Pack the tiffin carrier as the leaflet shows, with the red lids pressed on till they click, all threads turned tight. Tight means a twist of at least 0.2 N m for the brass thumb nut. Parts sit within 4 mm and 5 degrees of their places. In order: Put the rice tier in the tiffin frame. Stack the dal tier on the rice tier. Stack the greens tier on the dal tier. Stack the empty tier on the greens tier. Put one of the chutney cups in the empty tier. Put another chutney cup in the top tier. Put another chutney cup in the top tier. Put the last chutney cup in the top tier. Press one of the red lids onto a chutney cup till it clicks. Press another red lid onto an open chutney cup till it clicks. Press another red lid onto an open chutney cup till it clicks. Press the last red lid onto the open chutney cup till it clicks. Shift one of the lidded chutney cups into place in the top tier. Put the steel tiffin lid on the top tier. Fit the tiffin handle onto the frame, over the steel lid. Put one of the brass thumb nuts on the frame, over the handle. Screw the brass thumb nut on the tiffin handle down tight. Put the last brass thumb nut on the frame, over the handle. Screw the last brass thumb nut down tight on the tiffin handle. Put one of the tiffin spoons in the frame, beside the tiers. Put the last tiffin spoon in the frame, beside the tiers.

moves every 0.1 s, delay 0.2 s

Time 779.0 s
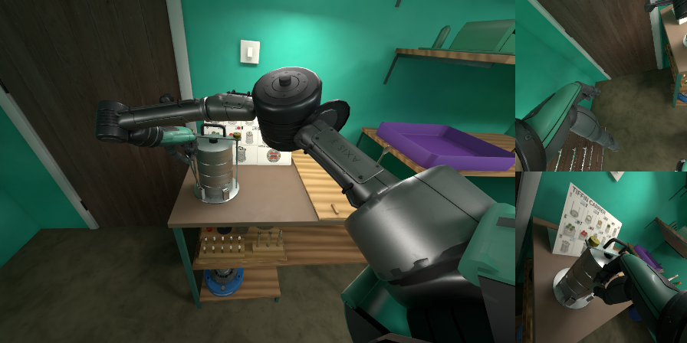C535 R450577371517595525554469578001t515537624i524554626m507552626r490543556l478542551e510522321 L391544276500600500557500418096t515512623i521394624m504394625r487393622l472396602e382553196 E465529

hold
hold
hold
R501503500501500501500
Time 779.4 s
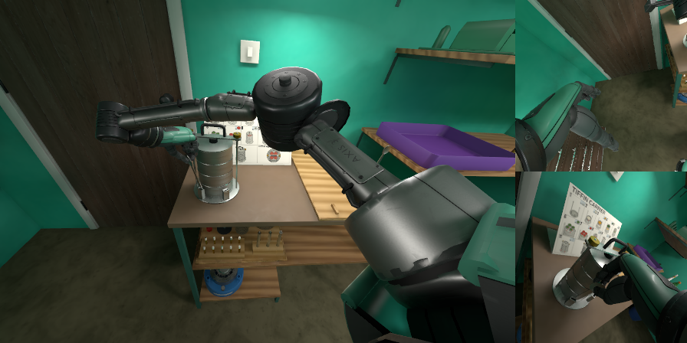C535 R450577371517595525554469578001t515537624i524554626m506552625r490543556l478542551e510522321 L391544276500600500557500418096t515512623i521394624m504394625r487393622l472396602e382553196 E465529

R503507500502500502500
R503507500
R501504500
R500504499
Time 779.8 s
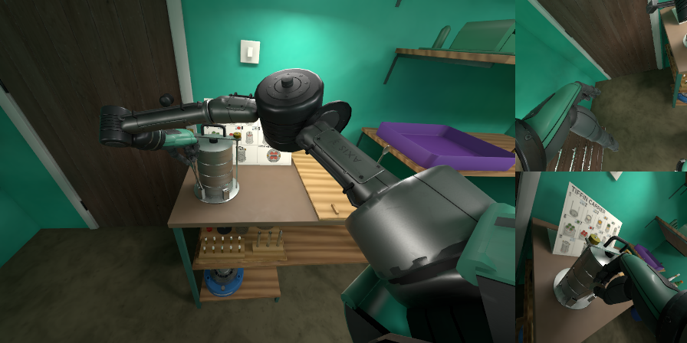C535 R451579371516595527554469578001t515537624i524554626m506552625r490543556l478542551e511523322 L391545276500600500557500418096t515512623i521394624m504394625r487393622l472396602e382553196 E465529

R500505499
R500505500
R501505502
R501504501501500499500
